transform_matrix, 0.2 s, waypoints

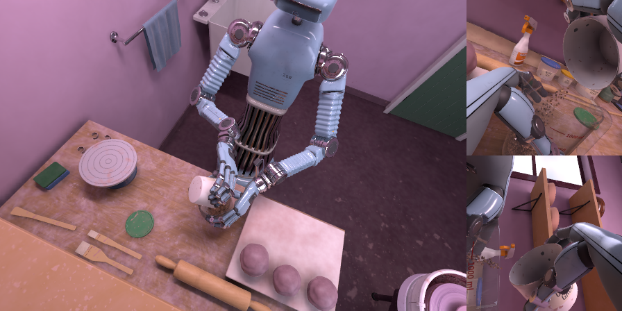R 642 -41 213, 81 -44 -38, 58 65 49, 91, tips 17 36 130, 25 144 128, 6 143 128, -12 141 123, -28 142 106. L 636 -18 91, 8 -90 -43, -100 -8 0, 105, tips 16 -30 127, 24 -152 126, 6 -151 127, -11 -148 122, -28 -148 106. Camera 848 42 850, -49 -9 -87, -38 92 12
right matrix: -0.034 0.579 0.815 0.642 0.616 0.654 -0.439 -0.041 -0.787 0.487 -0.379 0.213; gripper: 0.091; thumb: 0.017 0.036 0.130; index: 0.025 0.144 0.128; middle: 0.006 0.143 0.128; ring: -0.012 0.141 0.123; little: -0.028 0.142 0.106
left matrix: 0.033 -0.996 0.077 0.636 -0.426 -0.084 -0.901 -0.018 0.904 -0.003 -0.428 0.091; gripper: 0.105; thumb: 0.016 -0.030 0.127; index: 0.024 -0.152 0.126; middle: 0.006 -0.151 0.127; ring: -0.011 -0.148 0.122; little: -0.028 -0.148 0.106

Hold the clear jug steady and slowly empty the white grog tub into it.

right matrix: -0.018 0.569 0.822 0.640 0.574 0.679 -0.458 -0.038 -0.818 0.464 -0.339 0.213; gripper: 0.076; thumb: 0.017 0.041 0.130; index: 0.025 0.137 0.129; middle: 0.006 0.141 0.128; ring: -0.011 0.140 0.123
left matrix: 0.034 -0.996 0.077 0.636 -0.425 -0.084 -0.901 -0.018 0.904 -0.002 -0.427 0.091; gripper: 0.090; thumb: 0.017 -0.039 0.128; index: 0.024 -0.146 0.128; middle: 0.006 -0.147 0.127; ring: -0.011 -0.147 0.122; little: -0.027 -0.149 0.106
